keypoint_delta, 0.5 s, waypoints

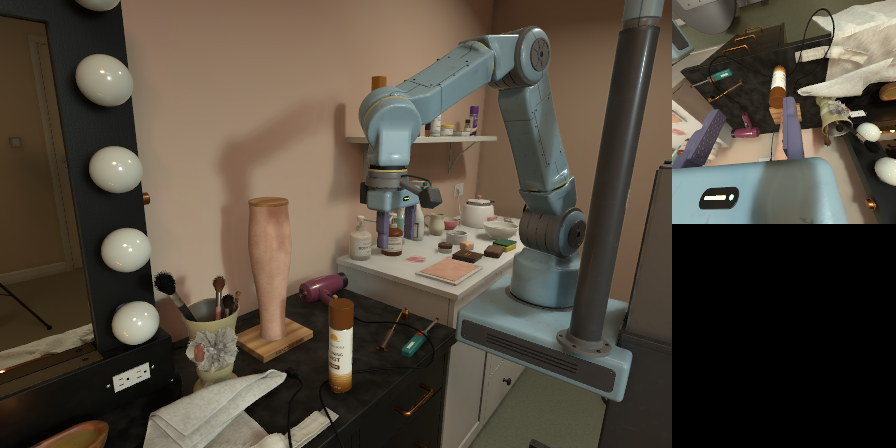R 83 175 610, 0 100 0, -66 1 -75, 72. Base. Camera 555, 0 24 97, 100 -1 0

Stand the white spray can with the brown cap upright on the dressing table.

R503468556514481539549512517
